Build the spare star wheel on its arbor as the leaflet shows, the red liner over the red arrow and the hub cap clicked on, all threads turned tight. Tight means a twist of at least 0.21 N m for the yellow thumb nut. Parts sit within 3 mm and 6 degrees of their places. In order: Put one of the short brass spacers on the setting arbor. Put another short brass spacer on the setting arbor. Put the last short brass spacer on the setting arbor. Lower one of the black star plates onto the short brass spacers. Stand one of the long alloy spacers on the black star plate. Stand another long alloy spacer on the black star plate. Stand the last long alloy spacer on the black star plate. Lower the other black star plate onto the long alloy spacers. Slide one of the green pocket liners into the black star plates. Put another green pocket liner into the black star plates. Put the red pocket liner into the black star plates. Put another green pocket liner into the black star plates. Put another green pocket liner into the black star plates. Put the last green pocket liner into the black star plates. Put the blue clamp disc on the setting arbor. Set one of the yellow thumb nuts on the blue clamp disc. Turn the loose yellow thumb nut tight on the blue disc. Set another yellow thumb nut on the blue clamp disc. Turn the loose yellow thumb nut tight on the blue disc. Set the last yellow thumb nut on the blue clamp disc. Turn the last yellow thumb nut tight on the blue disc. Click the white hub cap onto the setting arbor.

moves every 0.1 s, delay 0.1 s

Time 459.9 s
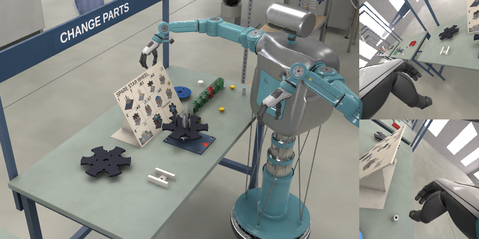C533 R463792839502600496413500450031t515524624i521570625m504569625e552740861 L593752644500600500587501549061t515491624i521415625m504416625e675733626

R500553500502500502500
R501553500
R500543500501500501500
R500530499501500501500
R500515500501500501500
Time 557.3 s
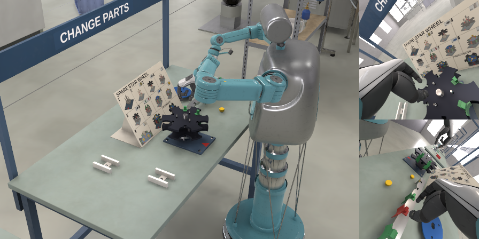C533 R547806828500600500449500414015t515524624i516564625m506544574e624748870 L511776727500600502600500498014t515473624i515433625m507457574e530725654

Rt501511498i501492498m500500498 L502471452499507500500
Rt500503500i500501500m499500500 L501470453499508500500
L501470453499510500500
Ri499506501 L501470454499511500500
L501473458499510500500
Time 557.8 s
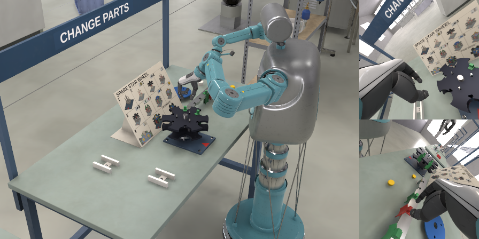C533 R549807828500600500449500414012t516528624i516565625m506544574e626747870 L512760701500600501598500483014t515473624i515433625m507456574e548723627

L501478467499508500500
L500486478499505500500
L500494490
hold
hold
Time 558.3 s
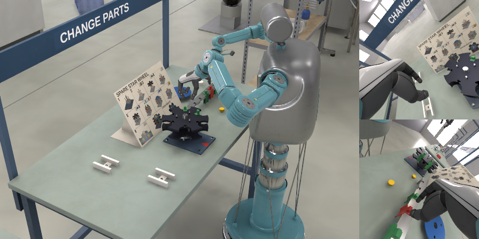C533 R549807828500600500449500414013t515527625i516566625m506544574e626747870 L512752689500600501596500473014t515473624i515433625m507456574e561726616

R500504500
R500509500500499500500
R500515500
R500519500
R500517500
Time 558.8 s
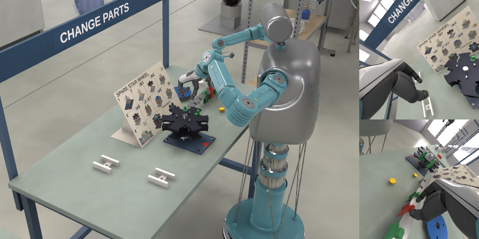C533 R549811828500600500449500414013t515527625i516566625m506544574e625748870 L512752689500600500596500473014t515473624i515433625m507456574e561726616

R500512500
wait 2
R500500500
hold
Rt500504500i500498500
R500500500500499500500t500506500i500496500
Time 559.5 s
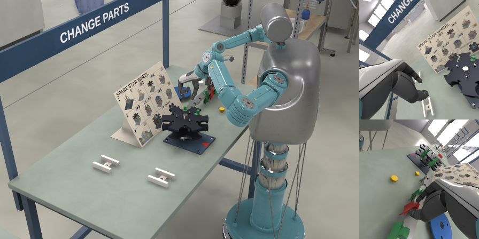C533 R549816828500600500449500414013t515527625i516566625m506544574e625750869 L512752689500600500596500473014t515473624i515433625m507456574e561726616

Ri500496500
Rt500505500i500496500
Rt500505500i500495500
Rt499505500i500495500
Rt500501500i500499500
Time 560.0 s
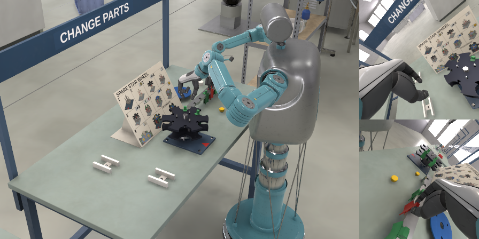C533 R549816828500600500450500413003t516534625i516561626m506543574e624750869 L512752689500600500596500473014t515473624i515433625m507456574e561726616

Rt501511496i502490496m500500499
Rt502522491i503479491m500500497
Rt503529486i505473487
Rt503528487m500500497
Ri505473487m500500497
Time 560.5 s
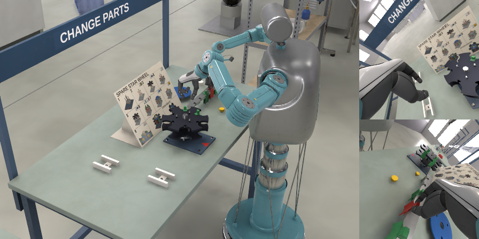C533 R549816828500600500450500413000t516537624i516559625m506544572e624750869 L512752689500600500596500473014t515473624i515433625m507456574e561726616

Rm500500497
Rm500500497
hold
Ri504472487m500500497
R500498500
R500489500m500500497
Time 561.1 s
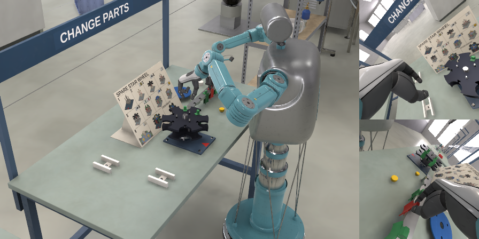C533 R549816828500600500450500413000t516537624i517559625m506544567e624750869 L512752689500600500596500473014t515473624i515433625m507456574e561726616

R500478500
R500464500m500501498
R500453499
R499450494500501500500
R497452487
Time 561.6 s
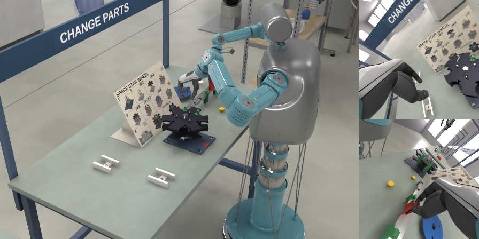C533 R549801828500600500450500413000t516537624i516559625m506545563e626746870 L512752689500600500596500473014t515473624i515433625m507456574e561726616

R495456477
R494459469e480490498
R493465464e475490496
R492470461e471492494
R491478457e468495492
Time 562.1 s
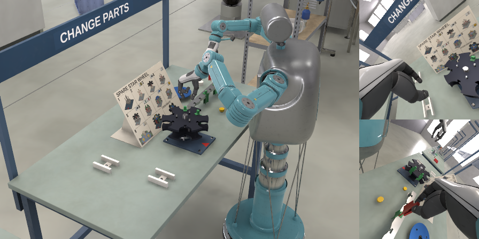C533 R546779816500600500449500414000t515537624i516559625m506545563e619741869 L512752689500600500596500473014t515473624i515433625m507456574e560726616

R491487454e465497489
R490494451e463498486
R490499449e462498483
R490502448
R490503448
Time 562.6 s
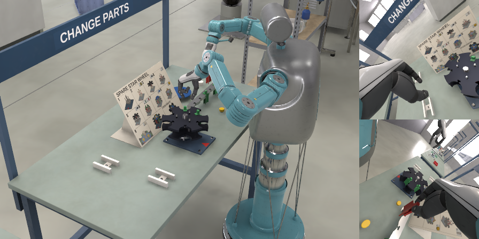C533 R541772791500600500449500414000t515537624i516559625m506545563e599739863 L512752689500600500596500473014t515473624i515433625m507456574e560726616

R490503448t505527488m500500499
R490503448
R489504449
R490504449e466496463
R490504448
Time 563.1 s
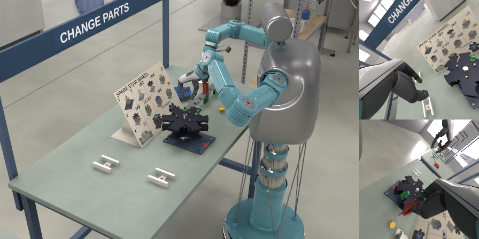C533 R535774763501600500449500414000t516537624i516559625m506545563e579739847 L512752689500600500596500473014t515473624i515433625m507456574e561726616

R490504448
R490504449
R490504449
R490505450500500501500
R491506454e486498457
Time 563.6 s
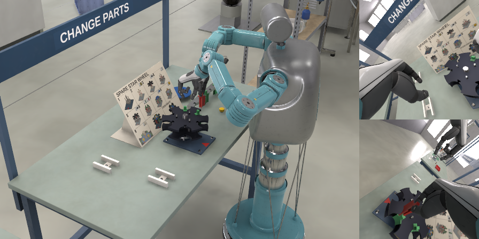C533 R530776736501600500449500414000t516537624i516559625m506545562e564738825 L512752689500600500596500473014t515473624i515433625m507456574e560726616

R494512470
R497518487 L500500500
R499518498
R500513501
R500507501
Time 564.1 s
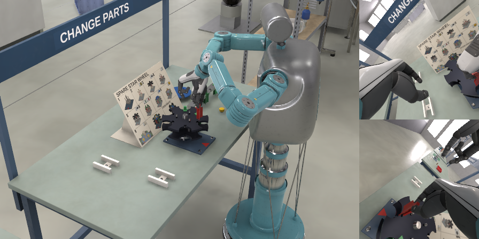C533 R527783722500600500449500414000t516537624i516559625m506545562e560741812 L512752689500600500596500473014t515473624i515433625m507456574e561726616

hold
R500500500
hold
R500500500
R500501501498500501500
R501502502497500503500
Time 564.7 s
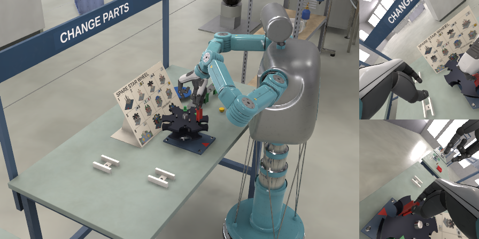C533 R527785722499600500449500414000t516537624i516559625m506545562e560742812 L512752689500600500596500473014t515473624i515433625m507456574e561726616

R501504502497500502500
R500505501
R499506500
R500506500
R500506500
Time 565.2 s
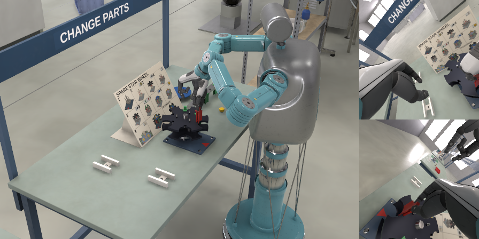C533 R527787722497600497449496414000t516537624i516559625m506545562e561744815 L512752689500600500596500473014t515473624i515433625m507456574e561726616

R500506501
R500506500
R500506500
R500506500
R500506500
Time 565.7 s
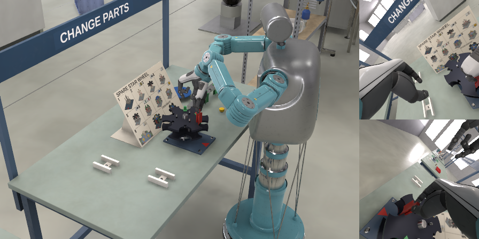C533 R527790723497600497449496414000t516537624i516559625m506545562e561746815 L512752689500600500596500473014t515473624i515433625m507456574e561726616

R500505500
R500505500
R500506500
R500506500
R500506500
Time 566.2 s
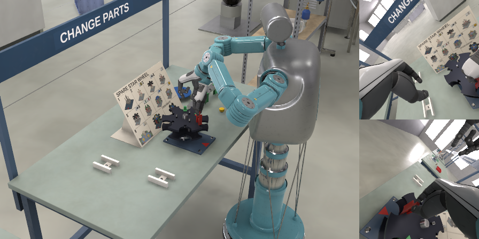C533 R527793723497600497449496414000t516537624i516559625m506545562e561748815 L512752689500600500596500473014t515473624i515433625m507456574e561726616

R500506500
R500506500
R500506500
R500505500
R500505500
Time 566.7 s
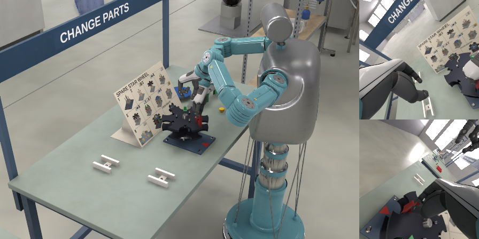C533 R527797723497600497449496414000t516537624i516559625m506545562e562750815 L512752689500600500596500473014t515473624i515433625m507456574e561726616

R500506500
R500506500
R499506500500500499500
R499506501499500498500
R499505501e500501501
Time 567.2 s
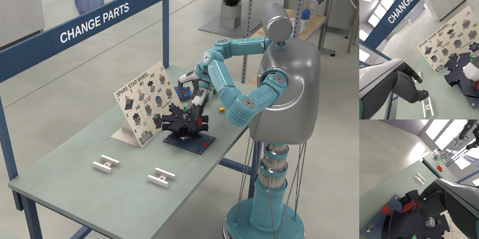C533 R527800723498600496449496414000t516537624i516559625m506545562e562752814 L512752689500600500596500473014t515473624i515433625m507456574e561726616

R500505500e500499501
R500505499500500501500
R501504500
R501502500
hold
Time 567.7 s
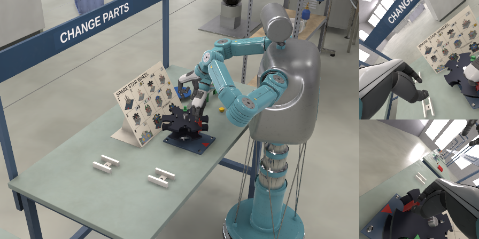C533 R527802723498600496449495414000t517537624i516559625m506545562e562752815 L512752689500600500596500473014t515473624i515433625m507456574e561726616

hold
Rt502518493i503481492
Rt500504499i500495499
Rt500499500i500501500
Rt500499500i499501500
Rt500499500i500502500
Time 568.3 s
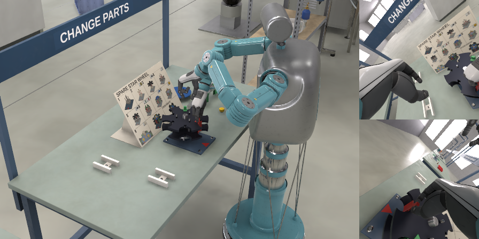C533 R527802723498600496449495414004t516535624i516561626m506545562e562752815 L512752689500600500596500473014t515473624i515433625m507456574e561726616

Rt501498500i500502500
Rt500492500i500506500m500500502
Ri499505500m500497504
Rt499495500i499503500m500500507
Rm500500506
Rm500500507
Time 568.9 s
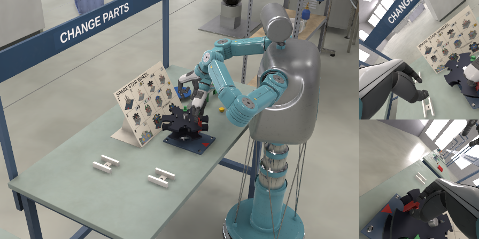C533 R527802723498600496449495414013t516527624i516567626m506543567e562752815 L512752689500600500596500473014t515473624i515433625m507456574e561726616

hold
Rm500500502
Rm500500501
R500497500
R500486500m500500501
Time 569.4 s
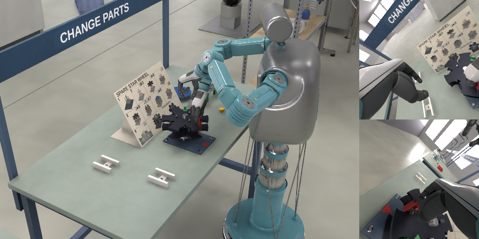C533 R527802723498600496449496414014t516527624i516567626m506543573e562752815 L512752689500600500596500473014t515473624i515433625m507456574e561726616

R500476504501497501500
R503474516502489503500
R505479530503481506500
R508490544504472509500
R509499552503467510500
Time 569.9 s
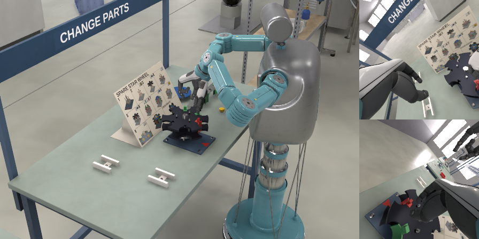C533 R528791731492600498468496405014t516527624i516567626m506543574e563746821 L512752689500600500596500473014t515473624i515433625m507456574e561726616

R510503555502468510500
R510505556501471509500
R509508556501475508500
R509512556500477508500
R509514556499477507500e531508531
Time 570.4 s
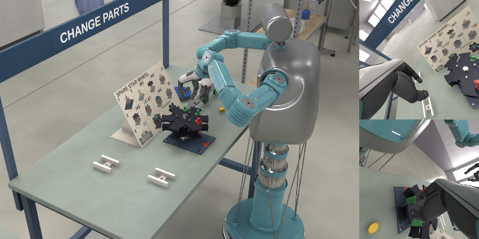C533 R533794760476597493520498402014t516527624i516567626m506543574e576750843 L512752689500600500596500473014t515473624i515433625m507456574e561726616

R509515556499477507500
R508514556498477507500
R508514556497477507500
R508514556497477506500
R508515556496477506500
